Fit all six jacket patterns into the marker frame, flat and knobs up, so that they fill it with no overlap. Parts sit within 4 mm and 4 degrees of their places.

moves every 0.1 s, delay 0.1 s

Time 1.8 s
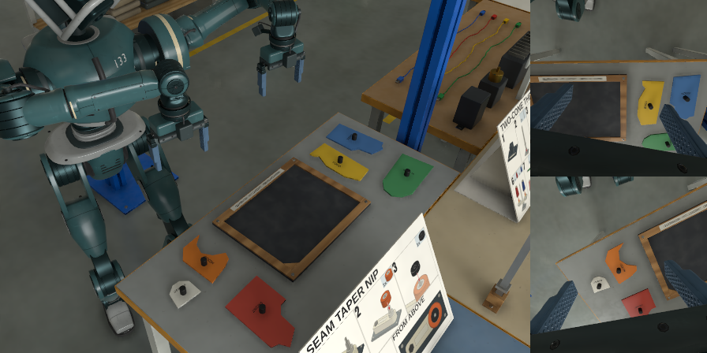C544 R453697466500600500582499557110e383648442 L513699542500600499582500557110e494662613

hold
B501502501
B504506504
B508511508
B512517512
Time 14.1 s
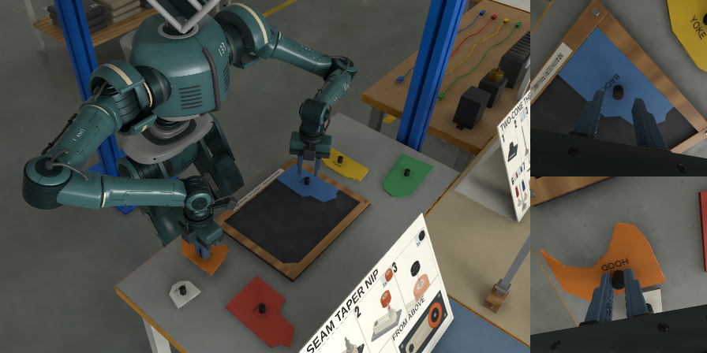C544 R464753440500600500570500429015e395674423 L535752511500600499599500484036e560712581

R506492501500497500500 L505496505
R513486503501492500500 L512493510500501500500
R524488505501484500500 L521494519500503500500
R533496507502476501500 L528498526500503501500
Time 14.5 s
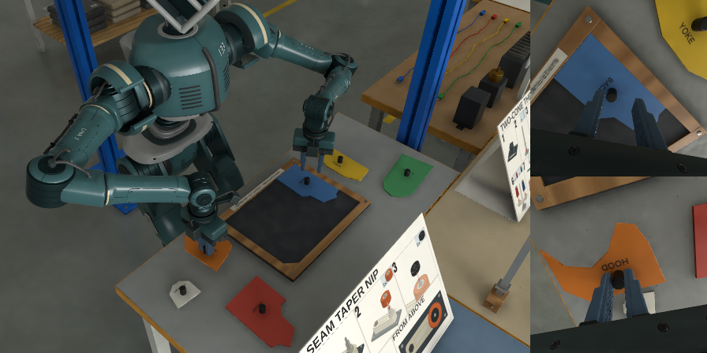C544 R468750441500600501576500435015e398673422 L538750514500600499598500482036e560711583

R543499509502470500500 L534500531500503501500
R548500511503467500500e552496500 L536500534500504500500
R550500511503465499500e554497504 L535500532500504500500
R550500511503465499500 L530501528500503500500
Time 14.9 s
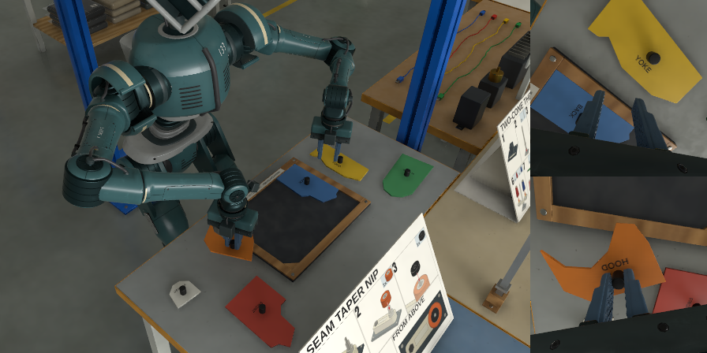C544 R483749444499600503594502466015e416671421 L550750525500600499598500478036e561706599

R550500511503465498500 L525504523500502500500
R549500511503465498500 L519507518501502500500
R548500511503466498500 L511510511
R546500510503467498500 L505510505500501499500
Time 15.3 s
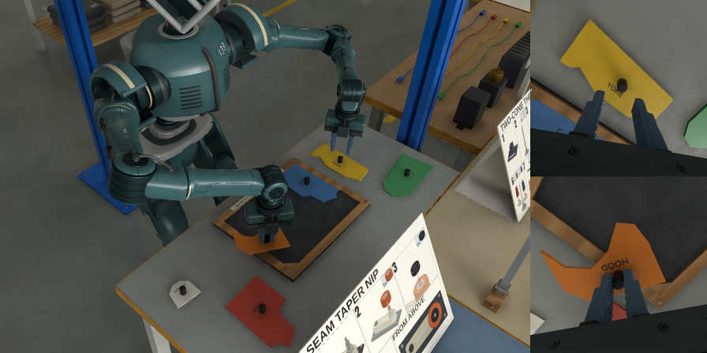C544 R506749449497600507597501523015e437673425 L562752536499600500597500474036e559702611

R542500509503470497500 L501507502
R537502508503474497500 L500503500500500500500
R529507507502479498500
R522512505501484499500
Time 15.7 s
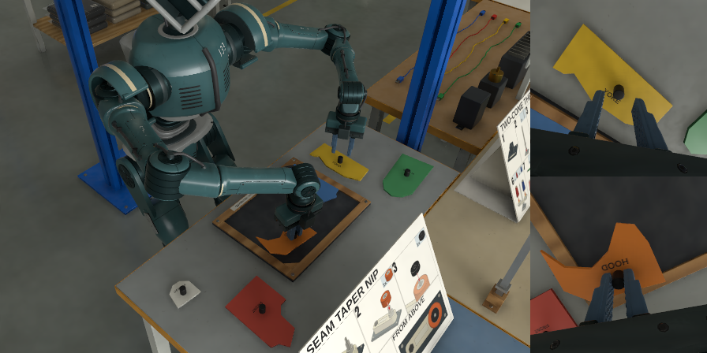C544 R523750453496599511580497559015e452677432 L562754537500600499596500474036e558702612

R512515502501491499500
R505513501501496499500
R502508500
hold
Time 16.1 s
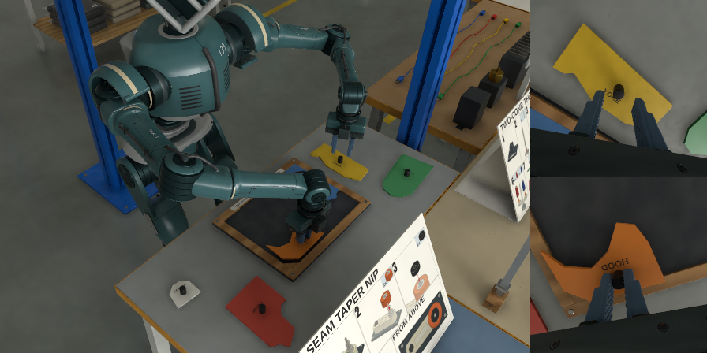C544 R527755454496599512573495568015e458682436 L562754537500600499596500474036e558702612

hold
hold
R499503499 L500503500
R499506500 L500505500
R499507500 L500507500
